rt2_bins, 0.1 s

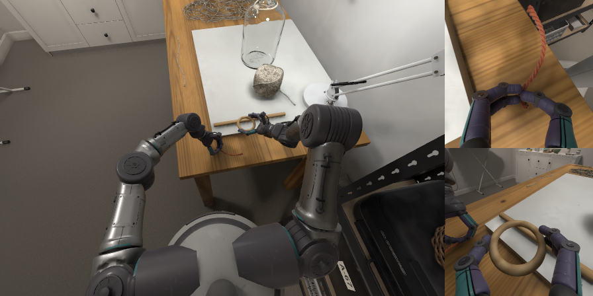R 433 -179 839, 70 58 -41, 67 -73 11, 61, tips 0 -40 96, 8 29 97, -8 36 96. L 381 -71 768, -24 -55 -80, -87 49 -7, 0, tips 0 7 84, 8 -2 85, -8 -3 86. Camera 44 -13 1412, 47 -9 -88, -19 -98 0

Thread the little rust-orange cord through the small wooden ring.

0 118 133 131 130 127 139 114 128 128 128 128 128 128 128 128 128 127 130 128 117 136 130 255 128 128 128 128 128 128 128 128 128
